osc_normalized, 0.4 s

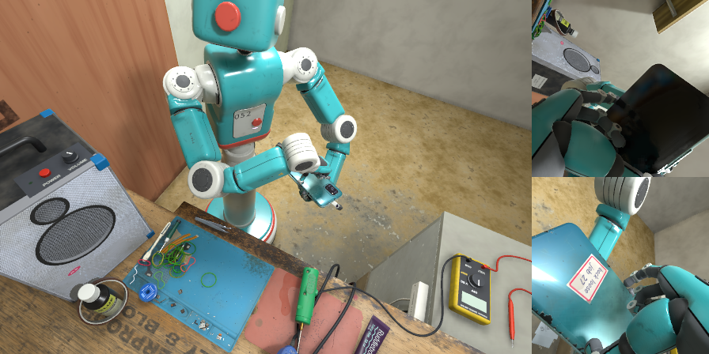R 310 81 111, 4 -2 -100, -18 98 -2, 38, tips 10 -2 75, 10 64 76, 4 29 49, -7 26 44, -14 26 40. L 328 84 98, 7 0 100, -14 99 1, 49, tips 10 10 79, 14 -72 81, 4 -25 69, -7 -25 69, -17 -62 71. Camera 601 -220 651, -50 29 -81, 41 91 7

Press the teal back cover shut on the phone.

[0.003, 0.000, -0.032, 0.000, 0.000, 0.000, -0.20, 0.000, 0.000, 0.000, 0.000, 0.000, 0.000, 0.000, 0.000, 0.000, 0.000, 0.000, 0.000, 0.000, 0.000, 0.000, 0.000, 0.000, 0.000, 0.000, 0.000, 0.000, -0.06, 0.000, 0.000, 0.000, 0.000, 0.000, 0.000, 0.000, 0.000, 0.000, 0.000, 0.000, 0.000, 0.000, 0.000, 0.000]
